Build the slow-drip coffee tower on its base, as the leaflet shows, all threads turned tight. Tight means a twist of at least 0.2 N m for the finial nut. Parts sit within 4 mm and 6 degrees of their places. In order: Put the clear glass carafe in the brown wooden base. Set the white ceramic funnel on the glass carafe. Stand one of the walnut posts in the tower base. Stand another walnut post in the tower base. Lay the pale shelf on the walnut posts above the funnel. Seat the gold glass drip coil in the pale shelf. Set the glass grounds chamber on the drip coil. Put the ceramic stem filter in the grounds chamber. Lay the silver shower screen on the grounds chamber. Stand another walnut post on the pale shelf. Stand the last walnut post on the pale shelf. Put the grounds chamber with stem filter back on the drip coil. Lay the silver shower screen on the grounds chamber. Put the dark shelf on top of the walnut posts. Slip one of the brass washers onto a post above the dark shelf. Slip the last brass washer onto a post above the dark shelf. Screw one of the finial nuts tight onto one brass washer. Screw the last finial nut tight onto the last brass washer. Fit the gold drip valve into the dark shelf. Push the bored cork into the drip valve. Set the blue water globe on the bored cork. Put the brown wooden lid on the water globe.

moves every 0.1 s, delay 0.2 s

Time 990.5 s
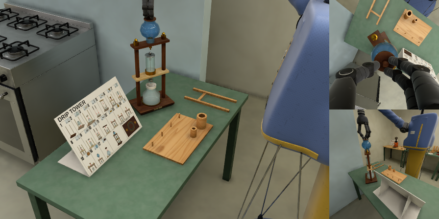C534 R487647677498600499493498400020t500475676i515522678m485514677e598544680

Rt500494500
hold
hold
hold
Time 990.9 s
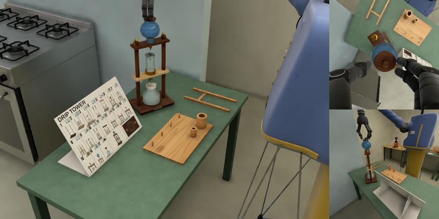C534 R487647677498600499493498400059t500459676i515540678m485539678e598544680

R500496498
R500489498
R501480497
R506472494
R511469489
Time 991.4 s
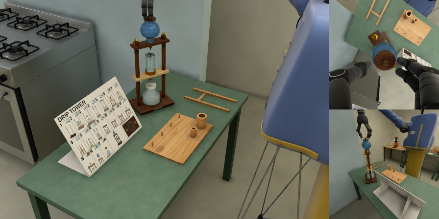C534 R486644677498600498493498400060t500458676i515540678m485541678e598543679

R522474479e518481495
R531483470e526477495
R536491464500501500500e528485501
R537498462e526496508
